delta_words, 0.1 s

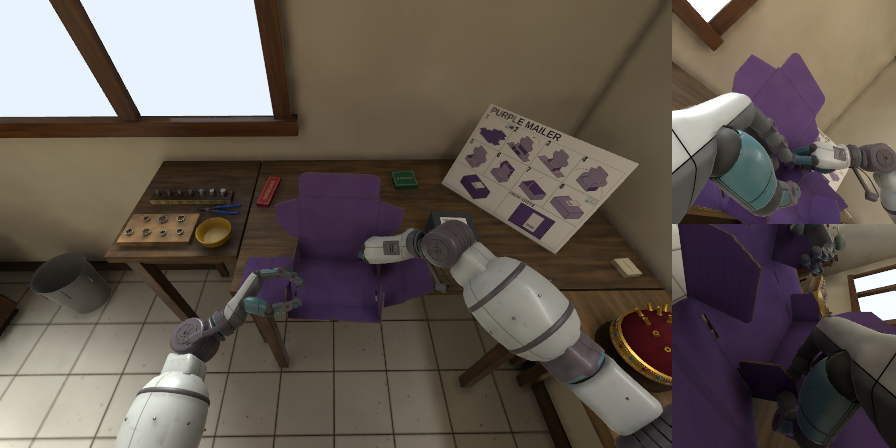R 114 673 492, -2 79 62, -100 0 -3, 0, tips 24 45 133, 28 64 135, 9 56 79. L -98 643 347, 100 4 -2, -3 29 -96, 27, tips 22 -34 153, 30 -82 154, 6 -81 155. Base. Head 0 49. Camera 728, 0 75 66, 100 0 0

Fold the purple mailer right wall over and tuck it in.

R down 4 tipaway 0t502512493i503488492m500500500 L down 2 away 6 tipaway 0 close 1t499500500i500500501m500500500 B500500500
